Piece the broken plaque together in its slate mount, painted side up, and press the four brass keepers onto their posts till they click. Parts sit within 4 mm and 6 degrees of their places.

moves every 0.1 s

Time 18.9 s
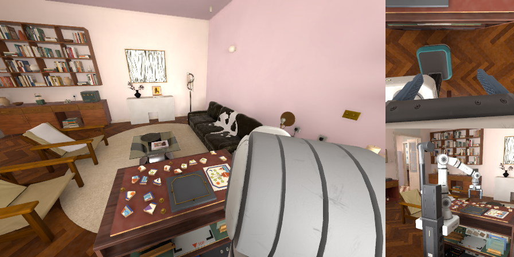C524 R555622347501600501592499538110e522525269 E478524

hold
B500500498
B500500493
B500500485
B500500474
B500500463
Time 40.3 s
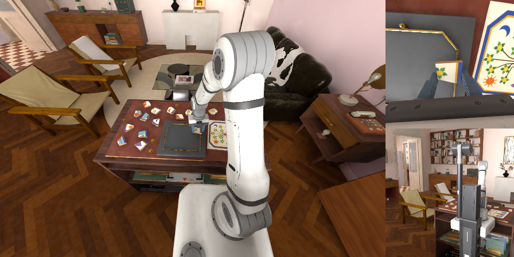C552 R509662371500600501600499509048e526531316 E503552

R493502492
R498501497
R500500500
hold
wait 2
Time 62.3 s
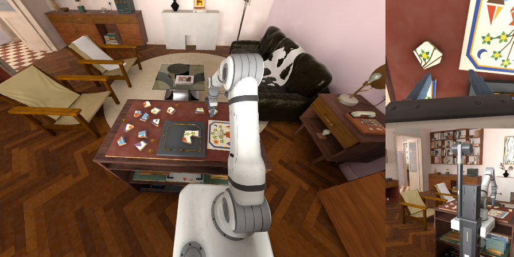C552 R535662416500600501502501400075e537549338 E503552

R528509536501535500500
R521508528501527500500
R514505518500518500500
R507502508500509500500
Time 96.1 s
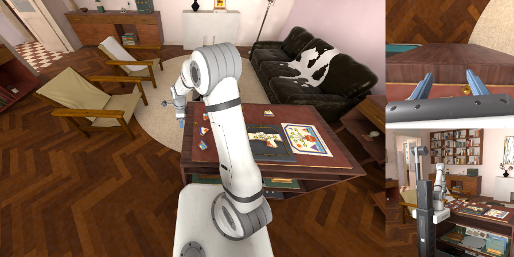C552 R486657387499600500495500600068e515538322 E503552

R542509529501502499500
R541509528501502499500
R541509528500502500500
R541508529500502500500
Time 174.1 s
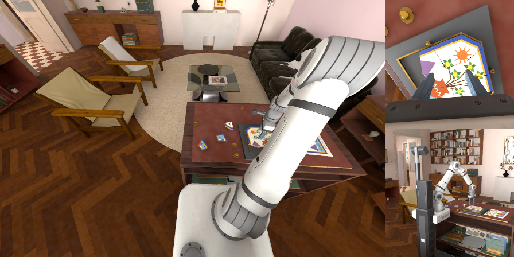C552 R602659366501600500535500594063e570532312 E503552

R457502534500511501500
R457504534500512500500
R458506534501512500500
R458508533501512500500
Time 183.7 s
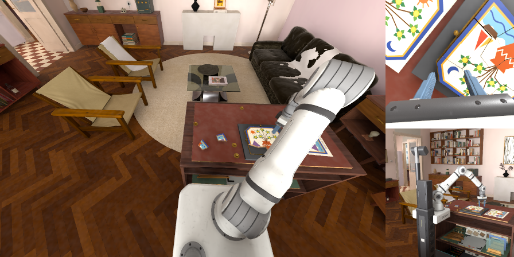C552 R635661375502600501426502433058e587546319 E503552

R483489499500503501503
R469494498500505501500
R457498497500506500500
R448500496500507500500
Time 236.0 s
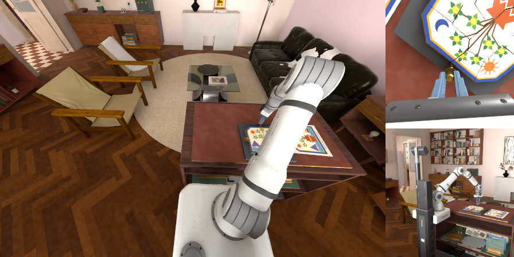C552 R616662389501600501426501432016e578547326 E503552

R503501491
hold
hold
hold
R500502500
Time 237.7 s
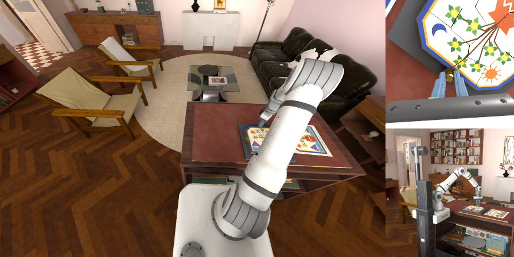C551 R617666389501600501426502432016e580548328 E503552

R500512500
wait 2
R500508500
R500505500
R500501500
R500498500
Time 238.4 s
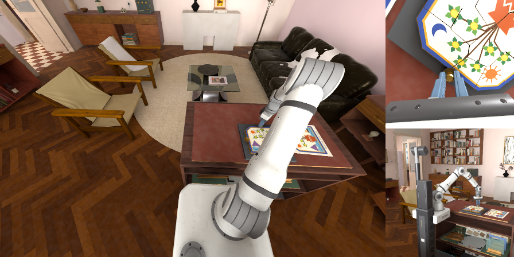C552 R617666388501600501426501432016e580548327 E503552

hold
hold
R500498500500500501510
R500498500500500500508
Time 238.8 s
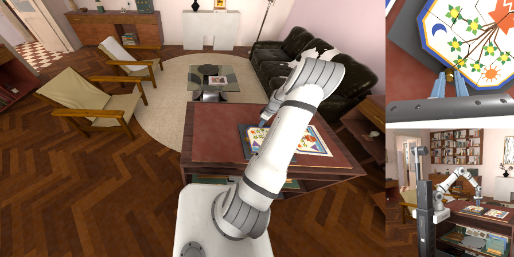C552 R617666388500600501426501432022e579548326 E503552

hold
hold
hold
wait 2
R500495500
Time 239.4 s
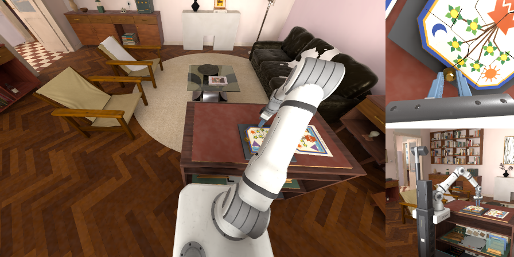C552 R617666388501600501426501432024e579548326 E503552

R500489500
R500482500
R500477499500500501540
R500474500500500501540
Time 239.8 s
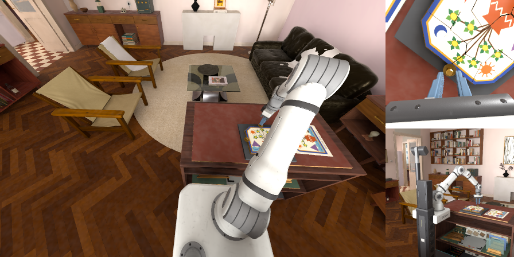C552 R617659388500600501426501432024e578545324 E503552

R500473500499500500540
R500473500499500500540
R500473500500500500538
R501473500500500500500
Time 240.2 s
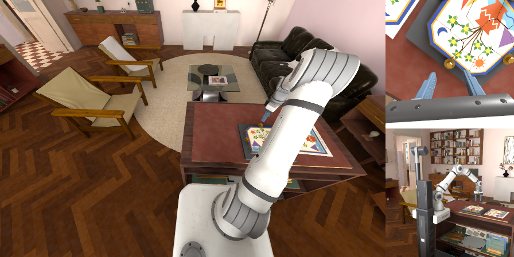C552 R617648388500600501426501432059e576540320 E503552

R500473500
R500474500
R500475500
R500480499
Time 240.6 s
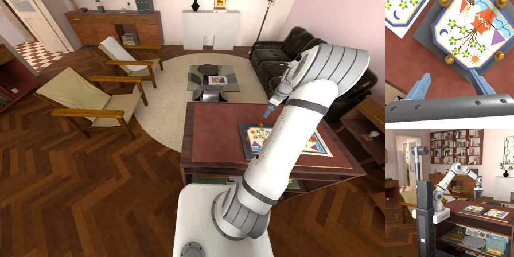C552 R617637388500600501426501432079e574537317 E503552

R500486500
R500493500499500501500
hold
R500500500500500500500
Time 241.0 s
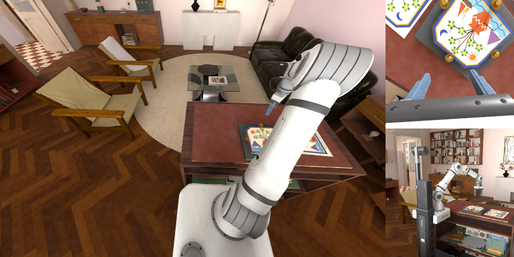C552 R617633388500600500426499432079e573536316 E503552

hold
hold
hold
hold
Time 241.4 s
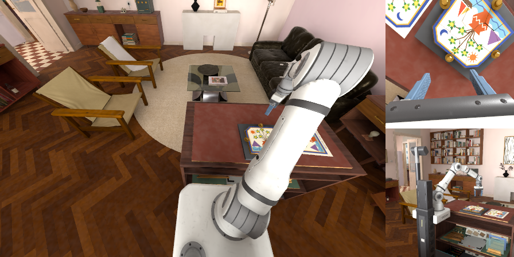C552 R617633388500600500426500432079e573536316 E503552

hold
hold
hold
hold
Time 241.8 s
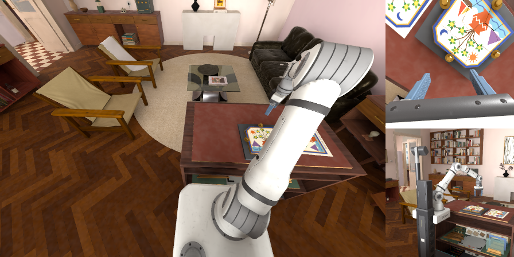C552 R617633388500600500426500432079e573536316 E503552

hold
hold
hold
hold
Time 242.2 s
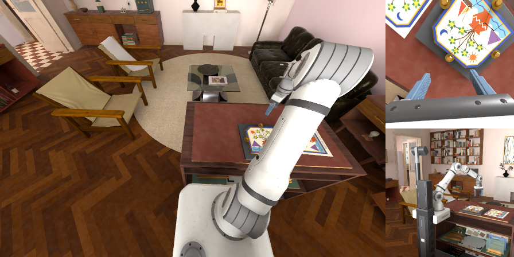C552 R617633388500600500426500432079e573536316 E503552

done
